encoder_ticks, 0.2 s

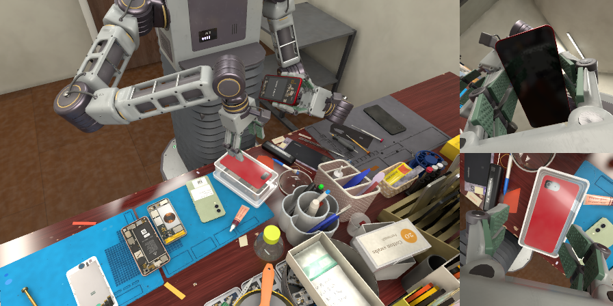R joints 63 45 -57 113 -99 97 41, 514 -119 912, 4 22 -97, 36 -91 -19, 82. L joints 13 12 -14 103 -48 72 -14, 485 18 1025, -14 -85 51, -41 52 75, 71. Torso joints 247. Camera 999 -431 1505, -59 32 -74, 46 89 1
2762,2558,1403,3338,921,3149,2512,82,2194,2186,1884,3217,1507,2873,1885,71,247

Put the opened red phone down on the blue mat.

2711,2629,1481,3407,993,3067,2510,82,2194,2185,1884,3217,1507,2872,1885,62,247
